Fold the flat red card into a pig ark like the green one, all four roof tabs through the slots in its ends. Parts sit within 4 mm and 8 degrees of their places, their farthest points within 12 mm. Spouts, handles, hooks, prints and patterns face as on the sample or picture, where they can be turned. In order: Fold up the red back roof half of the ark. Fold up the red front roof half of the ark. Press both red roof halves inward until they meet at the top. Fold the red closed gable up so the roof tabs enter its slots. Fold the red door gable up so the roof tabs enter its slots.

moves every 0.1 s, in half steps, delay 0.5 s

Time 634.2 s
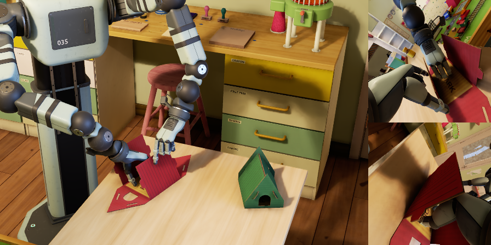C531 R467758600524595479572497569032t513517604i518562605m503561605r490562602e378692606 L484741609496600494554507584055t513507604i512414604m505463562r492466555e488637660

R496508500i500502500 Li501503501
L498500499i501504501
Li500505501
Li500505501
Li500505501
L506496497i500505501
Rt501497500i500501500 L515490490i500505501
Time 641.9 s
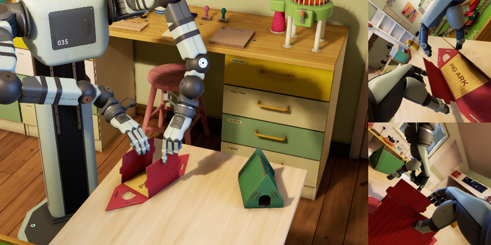C531 R467734604536587467547453425060t512503604i518576605m503575605r490576602e377683602 L490736604500600499546501589055t512507604i513414605m505463562r492466555e486634660

L498498504
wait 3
R501498498 L494498506500502500500i499500500
R505498496 L490500511500504500500
R507500495 L487504511496510503500
R509502491 L485510512494514503500
R512504490 L485512515494512503500i501500500
R511504492 L485512515494506503500
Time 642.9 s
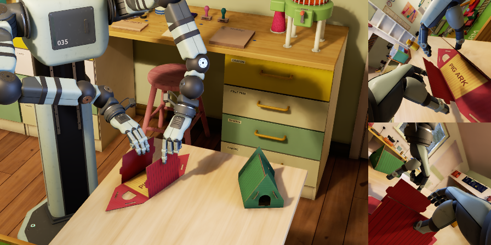C531 R467734604536588467547453425060t512503604i518576605m503575605r490576602e377683602 L490736604500600499546501589055t512507604i513414605m505463562r492466555e486634660

R506502497 L488506510
L493502505i501501500
Rt501501501
hold
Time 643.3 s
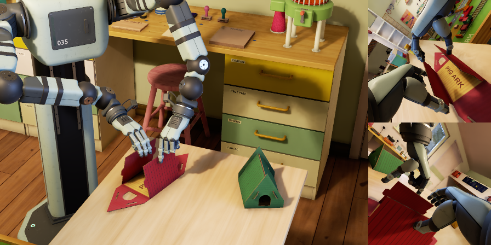C531 R469734602536588467547453425060t512503604i518576605m503575605r490576602e378682603 L487738606498600496553504585055t512507604i512414605m505463562r492466555e487635661

hold
Li500501500
R500502500 L499502502i500502501
R501506498502498501500 L498504504i500504501
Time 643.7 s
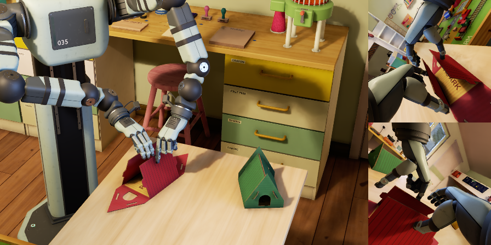C531 R471735601536588467547453425060t512503604i518576605m503575605r490576602e379682603 L486739608497600494554507584055t512507604i513414605m505463562r492466555e488636661

R504508497504498502500 L498504504i500505501
R505510496504500505500t500500499 L498504504i500505501
R504508497504500505500 L499504502i501504501
R503508499504498505500 L500506504i501504501
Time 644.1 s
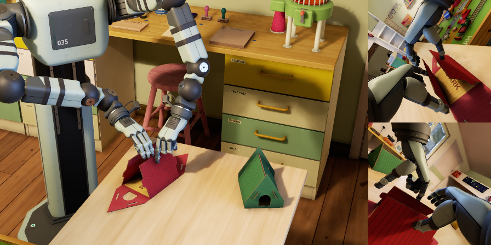C531 R471735601536588467547453425060t513503605i518576605m503575605r490576602e379682603 L486739607497600494554507584055t512507604i513415604m505463562r492466555e488636661

R502508496505498503500 L500506504503498499500i501504501
R504508497507498504500 L498506504
R504508497508498506500 L497504501
R501510498508498506500 L499504502i500502500
